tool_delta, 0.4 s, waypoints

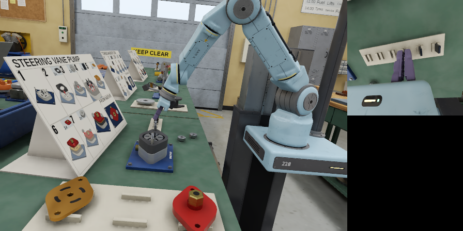R -46 269 900, -39 92 -1, -1 1 100, 3. Camera 312, 3 28 96, 100 -9 0

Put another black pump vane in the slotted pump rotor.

R531378433519500456497
